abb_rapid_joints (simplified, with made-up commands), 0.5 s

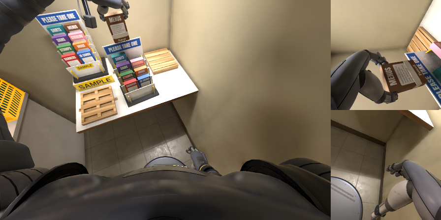R joints -57 12 -15 132 -12 -40 21, 174 -143 751, -6 11 -99, 100 8 -5, 96, tips 15 -12 123, 21 106 124, 4 106 125, -13 107 122, -28 104 102. L joints 100 46 -79 92 71 -58 -28, 682 201 1235, 64 31 -71, -44 90 0, 69, tips 15 -5 124, 24 -89 125, 6 -89 125, -10 -42 56, -22 -42 51. Torso joints 741. Base. Camera 117 -1 1436, 50 -1 -87, -2 -100 0
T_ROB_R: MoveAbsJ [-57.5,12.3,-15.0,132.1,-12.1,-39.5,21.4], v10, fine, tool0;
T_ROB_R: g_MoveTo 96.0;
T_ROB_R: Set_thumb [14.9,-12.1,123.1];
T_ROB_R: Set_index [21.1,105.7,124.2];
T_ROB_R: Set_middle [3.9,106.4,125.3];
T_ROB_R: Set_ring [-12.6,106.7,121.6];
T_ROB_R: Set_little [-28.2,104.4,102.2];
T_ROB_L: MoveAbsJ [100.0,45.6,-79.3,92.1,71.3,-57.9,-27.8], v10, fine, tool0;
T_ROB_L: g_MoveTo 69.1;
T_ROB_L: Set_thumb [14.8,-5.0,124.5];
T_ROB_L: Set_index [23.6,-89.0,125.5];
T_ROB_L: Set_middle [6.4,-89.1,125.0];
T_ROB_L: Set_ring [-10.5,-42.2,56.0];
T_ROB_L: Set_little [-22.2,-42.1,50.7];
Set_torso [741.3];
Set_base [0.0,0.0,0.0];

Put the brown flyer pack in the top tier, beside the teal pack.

T_ROB_R: MoveAbsJ [-57.6,12.5,-15.0,132.3,-12.0,-39.5,21.4], v10, fine, tool0;
T_ROB_R: Set_index [21.1,105.6,124.3];
T_ROB_L: MoveAbsJ [93.4,41.0,-83.3,92.0,60.6,-52.1,-19.2], v200, fine, tool0;
T_ROB_L: g_MoveTo 54.1;
T_ROB_L: Set_thumb [15.1,-21.7,123.9];
T_ROB_L: Set_index [22.9,-80.3,125.4];
T_ROB_L: Set_middle [5.8,-80.7,124.0];
T_ROB_L: Set_ring [-10.2,-42.1,56.3];
T_ROB_L: Set_little [-21.8,-42.1,50.5];
Set_torso [740.2];
Set_base [-0.2,0.0,0.0];
